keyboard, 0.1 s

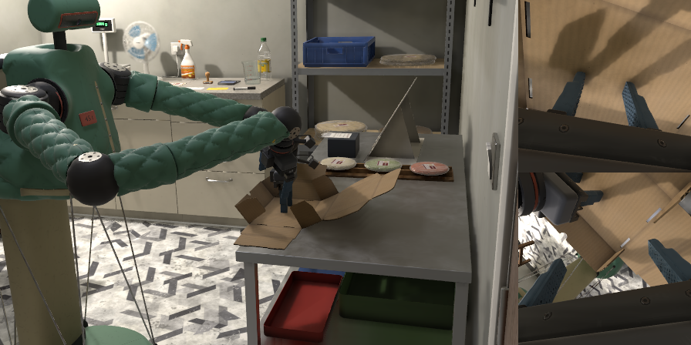R 21 526 1649, -15 87 47, 49 48 -73, 108. L 60 651 1781, 0 100 0, -28 0 -96, 50. Base. Camera 666, -1 29 96, 100 4 0

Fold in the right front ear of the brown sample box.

R> d6 r3 s3 k2 q3 l1
